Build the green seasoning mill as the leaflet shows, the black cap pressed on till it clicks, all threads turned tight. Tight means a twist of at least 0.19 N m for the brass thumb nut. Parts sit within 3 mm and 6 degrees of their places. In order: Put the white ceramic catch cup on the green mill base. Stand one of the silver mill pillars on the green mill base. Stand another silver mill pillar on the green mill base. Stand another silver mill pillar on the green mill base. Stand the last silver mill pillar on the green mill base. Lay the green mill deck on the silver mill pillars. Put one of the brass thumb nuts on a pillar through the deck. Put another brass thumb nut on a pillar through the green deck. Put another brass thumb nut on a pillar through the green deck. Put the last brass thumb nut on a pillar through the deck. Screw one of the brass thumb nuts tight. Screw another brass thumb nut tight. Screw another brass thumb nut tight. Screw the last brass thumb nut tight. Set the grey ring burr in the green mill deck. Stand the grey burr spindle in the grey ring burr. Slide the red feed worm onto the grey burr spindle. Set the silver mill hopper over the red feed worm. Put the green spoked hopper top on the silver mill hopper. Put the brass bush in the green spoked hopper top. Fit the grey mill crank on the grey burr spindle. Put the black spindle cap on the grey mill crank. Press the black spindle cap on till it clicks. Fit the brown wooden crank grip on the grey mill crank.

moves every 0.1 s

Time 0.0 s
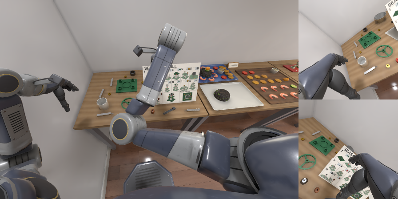C551 R508576359500600500482500598096t515488623i521606624m504606625r487607622l472604602e485571281 L412581320500600500518500402096t515512623i521394624m504394625r487393622l472396602e392594259

R501499499 L501499499
R502499499
R504497501501501500500
R507493504503502501500e504502507
R510488507505504502500e507505511
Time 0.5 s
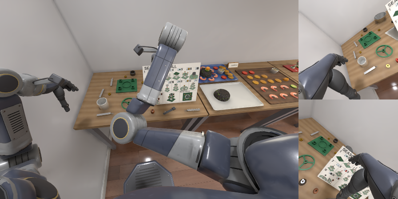C551 R509575360500600502483498599096t515488623i521606624m504606625r487607622l472604602e486571283 L412581320500600500518500402096t515512623i521394624m504394625r487393622l472396602e392594259

R514483509507505502500e509506514
R517479511509506502500e511508516
R519475513511506502500e515508520
R521471513512507501500e518509523
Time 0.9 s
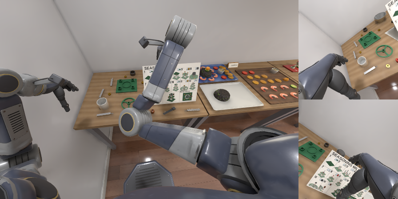C551 R515566366498599515492485599096t515488623i521606624m504606625r487607622l472604602e491574290 L412582320500600500518500402096t515512623i521394624m504394625r487393622l472396602e392594259

R523469512513507501500e522510525
R523467511514507501500e526511526
R522466510515506501500e530512526 L502499499
R520467507515505500500e534513526
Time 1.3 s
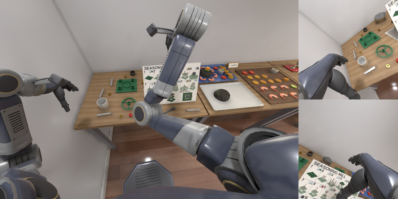C551 R525552372499594535502465594096t515488623i521606624m504606625r487607622l472604602e502579301 L412582320500600500518500402096t515512623i521394624m504394625r487393622l472396602e392594259

R518469505515504498500e538513525
R515473504514502497500e542514523
R511477503512501497500e546513521
R507483502510499495500e549512518
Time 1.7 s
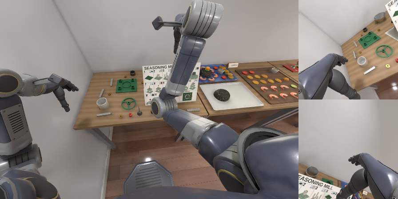C551 R531539375504584554504446584096t515488623i521606624m504606625r487607622l472604602e519584312 L412581319500600500518500402096t515512623i521394624m504394625r487393622l472396602e392594259

R504490502508496494500e552511515
R501497503506494493500e553509511
R500503504503493492500e554507508
R500509504500491492500e554504504
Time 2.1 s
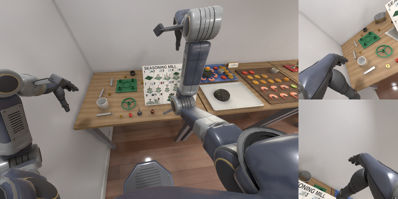C551 R531537378509578562491439579096t515488623i521606624m504606625r487607622l472604602e542588318 L412581319500600500518500402096t515512623i521394624m504394625r487393622l472396602e391594259

R501516504497490492500e554502500
R503522503495489492500e553501496
R506529501492490493500e552500492
R509534498490491494500e550499488
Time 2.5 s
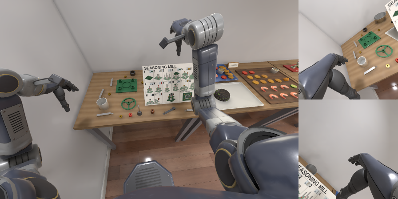C551 R532547379510581557472447580096t515488623i521606624m504606625r487607622l472604602e566588317 L412581319500600500518500402096t515512623i521394624m504394625r487393622l472396602e391594258

R511537496488491496500e547499485
R513540493486492497500e544499482
R515541490485494498500e540498480
R516541487484495500500e536498479
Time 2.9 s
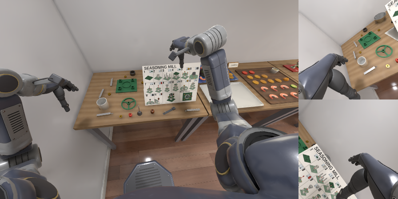C551 R537565376510591541460466585096t515488623i521606624m504606625r487607622l472604602e585587309 L412581319500600500518500402096t515512623i521394624m504394625r487393622l472396602e391594259

R516539484484496502500e532498478
R515536483485498502500e528498479
R514533482486499503500e524498479
R513529482487499503500e521498480
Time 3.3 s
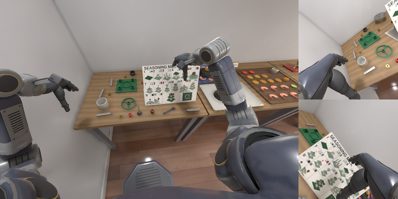C551 R543580370507597522458483589096t515488623i521606624m504606625r487607622l472604602e598587299 L412581320500600500518500402096t515512623i521394624m504394625r487393622l472396602e391594259

R512525483488499503500e517498483
R510520484490500503500e513498486
R508515487492501503500e510498488
R505511490494500503500e507498491
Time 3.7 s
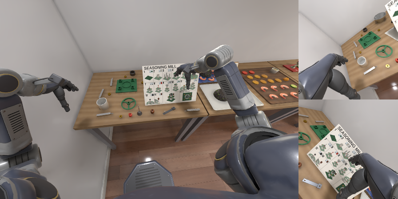C551 R548591362502600505458496591096t515488623i521606624m504606625r487607622l472604602e605586292 L412581320500600500518500402096t515512623i521394624m504394625r487393622l472396602e391594259

R503508492496500502500e505499494
hold
hold
R500499499
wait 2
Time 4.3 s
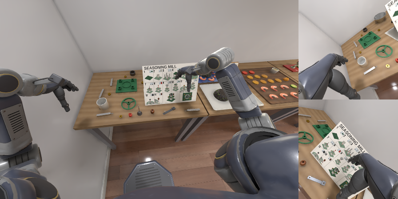C551 R549594360500600500458500591096t515488623i521606624m504606625r487607622l472604602e606586291 L412581320500600500518500402096t515512623i521394624m504394625r487393622l472396602e391594259

hold
hold
R500499498
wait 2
R500496498
R500492498
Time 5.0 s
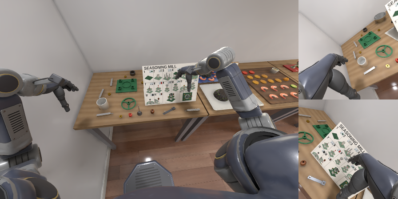C551 R549593359500600500458500591096t515488623i521606624m504606625r487607622l472604602e606586291 L412581320500600500518500402096t515512623i521394624m504394625r487393622l472396602e391594259

R500485499
R500479499
R500473499
R500470499
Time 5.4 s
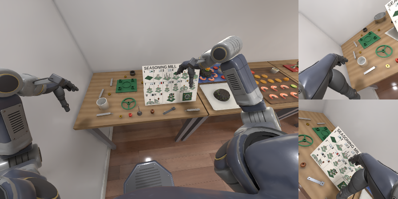C551 R549585359500600500458500591096t515488623i521606624m504606625r487607622l472604602e607580294 L412581320500600500518500402096t515512623i521394624m504394625r487393622l472396602e391594259

R500472499
R500477499
R500484499e501486506
R500490499
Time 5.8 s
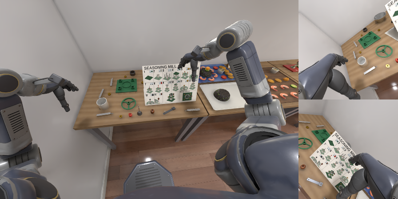C551 R549574359500600500458500591096t515488623i521606624m504606625r487607622l472604602e607573298 L412581320500600500518500402096t515512623i521394624m504394625r487393622l472396602e391594259

R501495499
hold
hold
hold
B502499500
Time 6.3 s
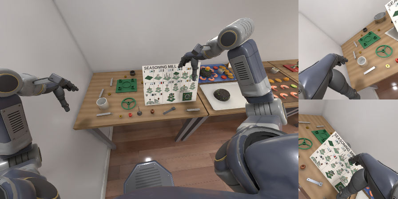C551 R549573360500600500458500591096t515488623i521606624m504606625r487607622l472604602e607572298 L412581320500600500518500402096t515512623i521394624m504394625r487393622l472396602e391594259

B509495499
R500500499 B520489497
R501501502499500500500 B530483495
B538479494
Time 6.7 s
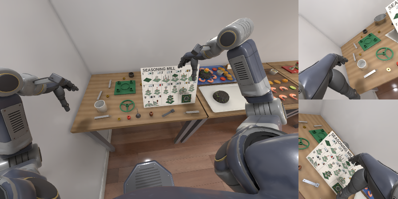C551 R549573360500600501458500591096t515488623i521606624m504606625r487607622l472604602e608572301 L412581320500600500518500402096t515512623i521394624m504394625r487393622l472396602e392594261

B545475494
R502501501 B550473493
B551472492
B550472492
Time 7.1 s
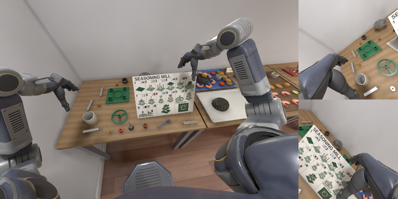C552 R549574360500600500458500591096t515488623i521606624m504606625r487607622l472604602e607572298 L412581320500600500518500402096t515512623i521394624m504394625r487393622l472396602e391594259

B548473493
B544476494
B538479494
B530483495
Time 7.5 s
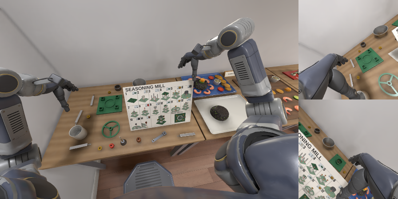C552 R549574359500600500458500591096t515488623i521606624m504606625r487607622l472604602e607572297 L412581319500600500518500402096t515512623i521394624m504394625r487393622l472396602e391594258

B521489497
B510495499
hold
hold
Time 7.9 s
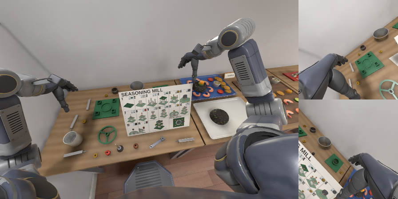C552 R549574358500600500458500591096t515488623i521606624m504606625r487607622l472604602e607572297 L412581319500600500518500402096t515512623i521394624m504394625r487393622l472396602e391594257

hold
hold
hold
hold
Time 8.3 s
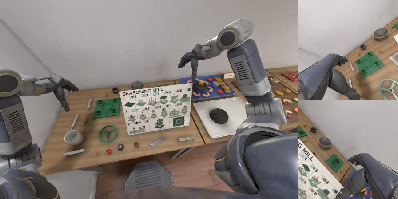C551 R549574360500600500458500591096t515488623i521606624m504606625r487607622l472604602e607572299 L412581320500600500518500402096t515512623i521394624m504394625r487393622l472396602e391594259

hold
hold
hold
hold
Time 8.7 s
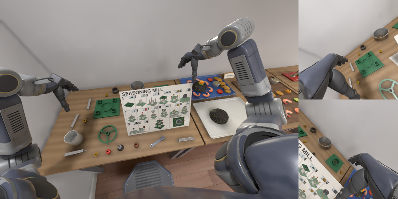C551 R549573359500600500458500591096t515488623i521606624m504606625r487607622l472604602e607572299 L412581319500600500518500402096t515512623i521394624m504394625r487393622l472396602e391594259

R500503500 L500503500
R500510500e499510501 L500510500e501510500
R500517499e500517501 L500517499e500517501
R500520498e500521501 L500520498e499521501
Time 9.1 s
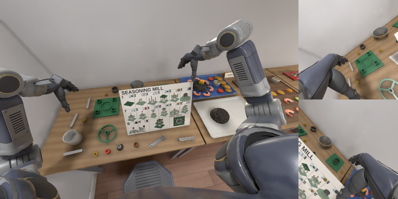C551 R549574359500600500458500591096t515488623i521606624m504606625r487607622l472604602e607572298 L412582320500600500518500402096t515512623i521394624m504394625r487393622l472396602e391594258

R500517499e499519502 L500517499e499518502
R500510499e499512502 L500511499e499512502
hold
hold
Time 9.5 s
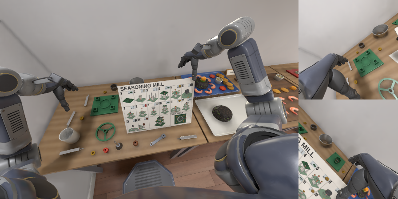C552 R549573359500600500458500591096t515488623i521606624m504606625r487607622l472604602e607571299 L412581320500600500518500402096t515512623i521394624m504394625r487393622l472396602e391593259

R500500498
hold
hold
hold
Li501500500r500507501l500501500
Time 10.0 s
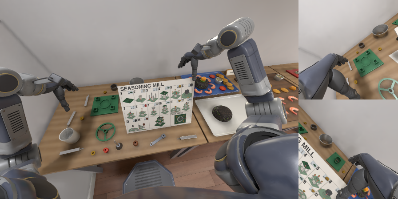C551 R549573359500600500458500591096t515488623i521606624m504606625r487607622l472604602e607572299 L412581320500600500518500402096t515512623i521394624m504394625r487393622l472396602e391593259

Li502500500m501500500r500533498l502518507
Lm502500500r502562474l505549500
Li502500500r502556453l507563475
Lr503532451l505546452
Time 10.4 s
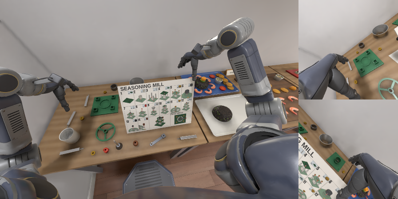C551 R549573359500600500458500591096t515488623i521606624m504606625r487607622l472604602e607572299 L412581320500600500518500402096t515512623i523395624m506394625r490458588l477455593e391594259

Lr502508471l503518460
Lr500501490l500500479
Ll501500496
L499501498500501500500t500495501i500507501m500505500r500499496l501499497
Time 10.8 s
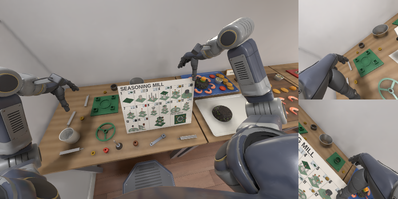C551 R549573359500600500458500591096t515488623i521606624m504606625r487607622l472604602e607572299 L412581320500600500518500402096t515512623i524395624m506394625r490460570l479462562e391594259

L497505495500504500500e499504489
L492512491500509500500m500505500l500499498e496508476
L486520487500514500500t500496501m500501500e495512461
L482528483500519500500t500490502i500504501m500504501r500500498l500500499e497513450
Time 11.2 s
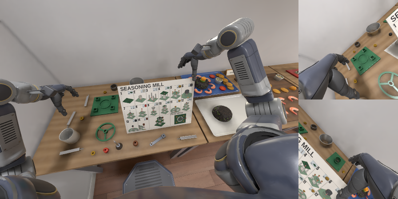C551 R549574359500600500458500591096t515488623i521606624m504606625r487607622l472604602e607572299 L408588316500600499501499400091t515506624i524402625m506399625r490460566l479461560e390597249

L478534480501523500500t500498500i500499500m500502500r500500499l501500500e504515447
L476537478501525499500i500499500l500500501e513520457
L476537479500526500500r500500501l500500501e517519470
L477537479500526500500e516514478
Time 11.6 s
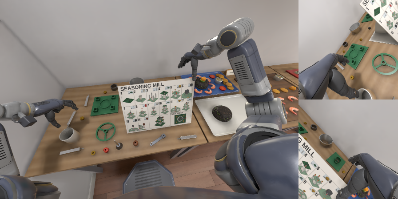C551 R549573360500600500458500591096t515488623i521606624m504606625r487607622l472604602e607572299 L398605307500600500464500407088t515505624i524401626m506401625r490460566l479461560e395605230

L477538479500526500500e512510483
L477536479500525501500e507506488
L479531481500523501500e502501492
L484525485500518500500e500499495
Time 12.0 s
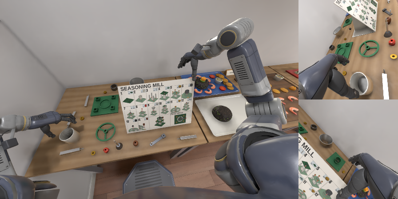C551 R549573360500600500458500591096t515488623i521606624m504606625r487607622l472604602e607572299 L388620298501600500434500425088t515505624i524401626m506401625r490460566l479461560e399608224

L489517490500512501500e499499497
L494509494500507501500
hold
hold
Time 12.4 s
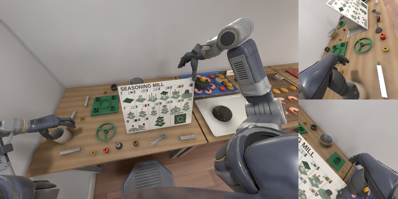C551 R549573360500600500458500591096t515488623i521606624m504606625r487607622l472604602e607572299 L386623296500600500428500431088t515505624i524401626m506401625r490460566l479461560e398607223

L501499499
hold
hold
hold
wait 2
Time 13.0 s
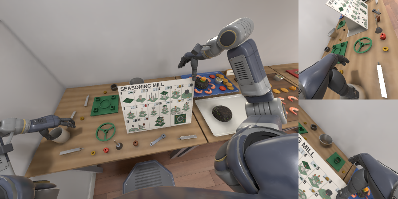C551 R549573360500600500458500591096t515488623i521606624m504606625r487607622l472604602e607572299 L386623296500600500428500431088t515505624i524401626m506401625r490460566l479461560e398607223

L498499499500498500500
L495499499500495500500
L489499499500489500500
L485499499501485500500
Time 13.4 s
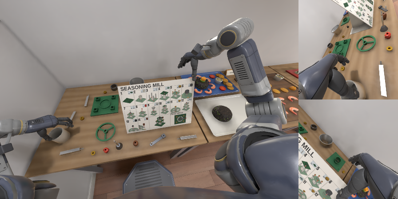C551 R549573360500600500458500591096t515488623i521606624m504606625r487607622l472604602e607572299 L384623296500600500434500425088t515505624i524401626m506401625r490460566l479461560e399607222

L481499499500481500500
L478499500500478500500
L479500500500479500500
L483500500500483500500
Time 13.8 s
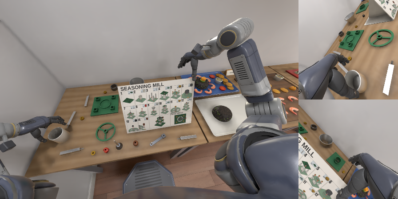C551 R549573360500600500458500591096t515488623i521606624m504606625r487607622l472604602e607572299 L374623297501600500463500407088t515505624i524401626m506401625r490460566l479461560e401609221

L488499500500488501500
L493499499500493501500
L497499499500497500500
hold
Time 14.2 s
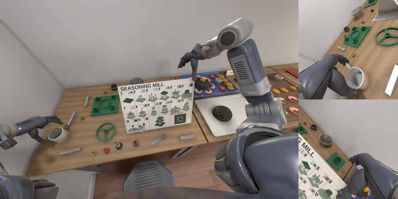C551 R549573360500600500458500591096t515488623i521606624m504606625r487607622l472604602e607572299 L371623297501600500472500404088t515505624i524401626m506401625r490460566l479461560e401609221

hold
hold
L501503499501500501500e501500497
L501507499
L500513499
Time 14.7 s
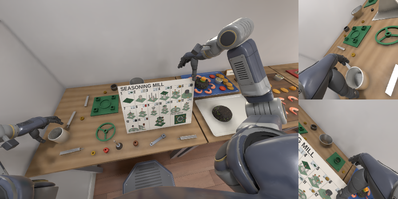C551 R549573360500600500458500591096t515488623i521606624m504606625r487607622l472604602e607572299 L371624297500600500472500404088t515505624i524401626m506401625r490460566l479461560e402610220

L500518499
L500519499
L500517499
L501512499
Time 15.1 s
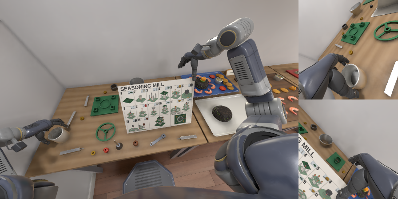C551 R549573360500600500458500591096t515488623i521606624m504606625r487607622l472604602e607572299 L371632297500600500472500404088t515505624i524401626m506401625r490460566l479461560e406612220

L501506499
hold
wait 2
Lt500494500i500504500m500505500
hold
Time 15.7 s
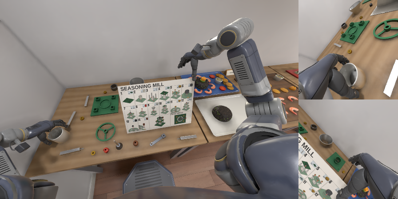C551 R549573360500600500458500591096t515488623i521606624m504606625r487607622l472604602e607572299 L371634297500600500472500404087t515504624i524402626m506402625r490460566l479461560e407613220

Lt500494500i500504500m500505500
Lt500495500i500504500m500505500
Lt500494500i500504500m501505500
Lt500494500i500504500m501505500
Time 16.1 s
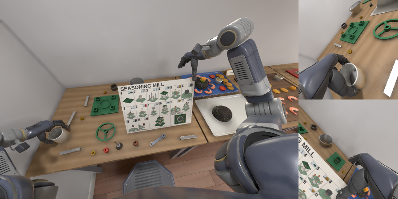C551 R549573360500600500458500591096t515488623i521606624m504606625r487607622l472604602e607572299 L371634297500600500472500404075t515497624i524407626m506408625r490460566l479461560e407613220

Lt499500500i500504500m500505500
Lt500502500i500504500m500505500
Li500504500m499500500
Li500504500m500499500
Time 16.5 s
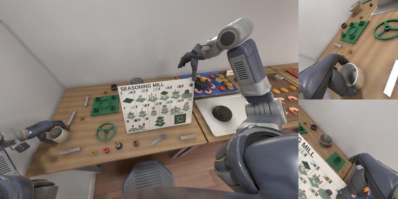C551 R549573360500600500458500591096t515488623i521606624m504606625r487607622l472604602e607572299 L371634297500600500472500404069t515497624i524413626m506412625r490460566l479461560e407613220

Li500504500
Lt500496500i500501500m500502500l500500499
Lt500490501i500503500m500505500r500500498l500500498
Lt501484500i499505500m500508499r500500497l501500497
L500497499t501484500i499507500
L500494500i499508500m500508499r500500497l501499497
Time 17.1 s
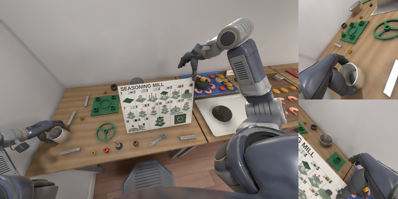C551 R549573360500600500458500591096t515488623i521606624m504606625r487607622l472604602e607572299 L371634297500600500472500404066t515494625i524414626m506414625r490460564l479461557e407613220

L503488503r500500497
L508483507l500500498
L514481515r500500497l500500498
L520481524
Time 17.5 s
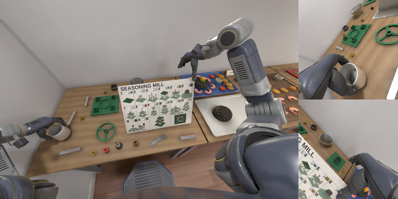C551 R549573360500600500458500591096t515488623i521606624m504606625r487607622l472604602e607572299 L374628301500600500472500404065t515494625i524414626m506414625r490460561l479460555e404612222

L525483530500501500500m500507499r500499497l500499498
L528486534e488492518
L529489536500501500500t500485499r500499498l500499498
L530493536
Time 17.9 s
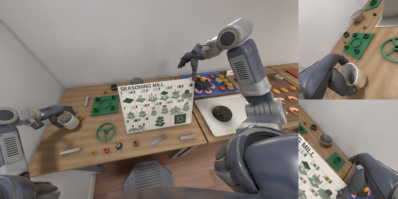C551 R549574360500600500458500591096t515488623i521606624m504606625r487607622l472604602e607572299 L385622316500600500470500405065t515494625i524414626m506414625r490459558l479459553e399609230

L530496536501501500500r499499498l500499498
L530498536
L530499536500501500500
L529499536r500498499
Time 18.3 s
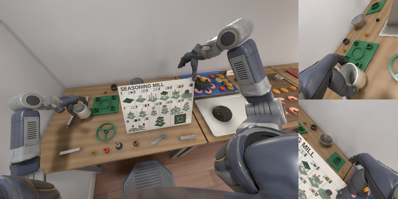C551 R549574359500600500458500591096t515488623i521606624m504606625r487607622l472604602e607572299 L398621332500600500469500405065t515494624i524414626m506414625r490458556l478458551e397606242

L529499535501501500500
L529499534501501500500e498489529
L528500533
L526502532501501500500
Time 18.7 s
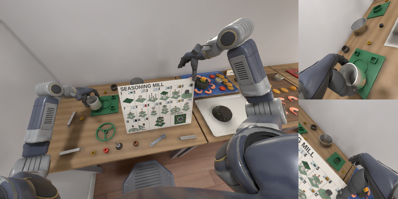C552 R549574359500600500458500591096t515488623i521606624m504606625r487607622l472604602e607572299 L410621348500600500468500405065t515494624i524414626m506414625r490457555l478458551e396602254

L522506527
L516510519
L509511510
L503509503
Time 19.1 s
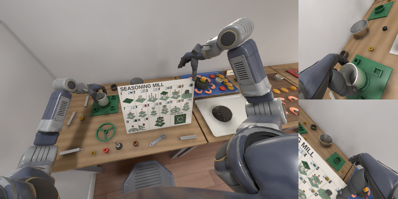C552 R549574359500600500458500591096t515488623i521606624m504606625r487607622l472604602e607572298 L417626357500600500467500406065t515494624i524414626m506414625r490457555l478458551e399601261

L501506499
hold
hold
hold
hold
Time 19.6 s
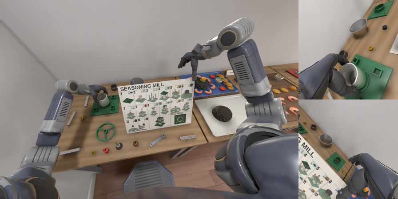C552 R549574359500600500458500591096t515488623i521606624m504606625r487607622l472604602e607572298 L418627358500600500467500406065t515494624i524414626m506414625r490457555l478458551e400602261

L499499499500501500500
L499499498
L500500498
L501503498
